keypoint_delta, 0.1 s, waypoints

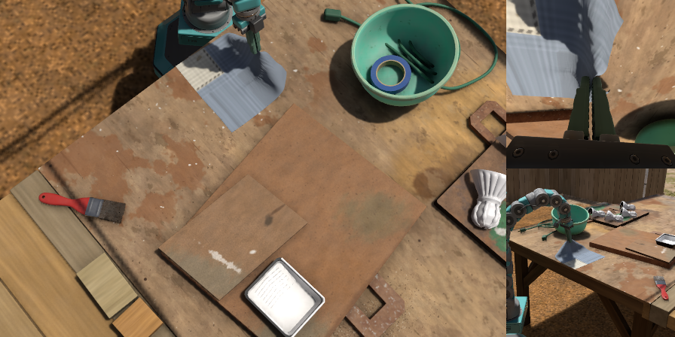R 92 1369 790, 20 96 -19, 77 -3 64, 3. Camera 2256, 6 95 31, 100 -6 0

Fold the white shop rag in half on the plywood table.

R441474451513501512520496517
